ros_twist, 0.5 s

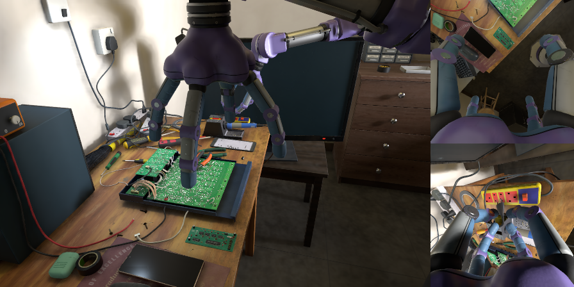R 552 -644 92, 43 -14 -89, -15 96 -22, 32, tips 0 -26 179, 26 0 179, 0 26 179, -25 0 179. L 737 -15 286, 0 0 -100, -47 -88 0, 195, tips 0 110 179, 110 0 179, 0 -110 179, -110 0 179. Camera 805 399 506, -15 -87 -48, -98 18 -3

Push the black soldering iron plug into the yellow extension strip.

right_twist: {linear: {x: 0.013, y: -0.005, z: -0.027}, angular: {x: 0.00, y: 0.00, z: 0.00}}
right_gripper: {position: 0.031}
right_thumb: {thumb_x: 0.000, thumb_y: 0.000, thumb_z: 0.000}
right_index: {index_x: 0.000, index_y: 0.000, index_z: 0.000}
right_middle: {middle_x: 0.000, middle_y: 0.000, middle_z: 0.000}
right_ring: {ring_x: 0.000, ring_y: 0.000, ring_z: 0.000}
left_twist: {linear: {x: 0.000, y: 0.000, z: 0.000}, angular: {x: 0.00, y: 0.00, z: 0.00}}
left_gripper: {position: 0.195}
left_thumb: {thumb_x: 0.000, thumb_y: 0.000, thumb_z: 0.000}
left_index: {index_x: 0.000, index_y: 0.000, index_z: 0.000}
left_middle: {middle_x: 0.000, middle_y: 0.000, middle_z: 0.000}
left_ring: {ring_x: 0.000, ring_y: 0.000, ring_z: 0.000}
